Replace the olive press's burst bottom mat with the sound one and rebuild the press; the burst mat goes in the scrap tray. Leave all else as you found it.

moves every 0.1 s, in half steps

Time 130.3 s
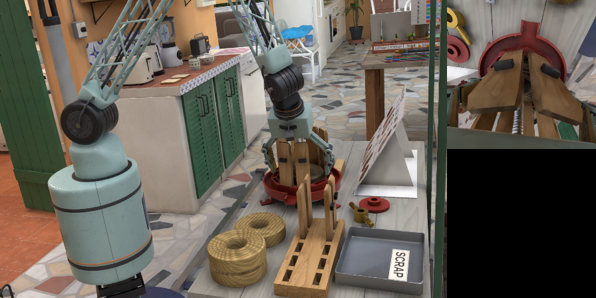C519 R543644597512594532407499536165e485457580

R500504500499500498463
hold
hold
hold
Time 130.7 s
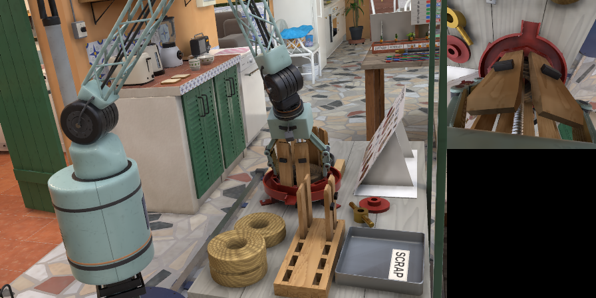C519 R543644597513594532407500536145e485457580

hold
hold
hold
hold
R500494500
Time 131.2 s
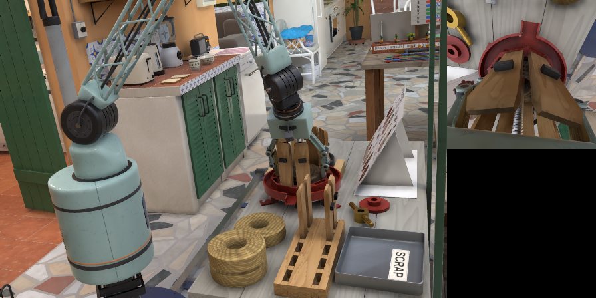C519 R543644597512594532407500536137e485457580

R498484501
R498460501
R500438500
R500412500
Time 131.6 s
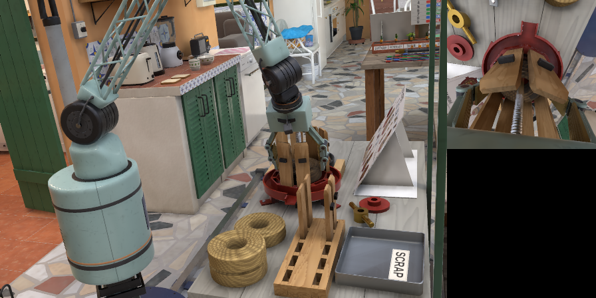C519 R543636597513594531407500536137e479452582

R502396499
R500386500
R502388499
R502390499
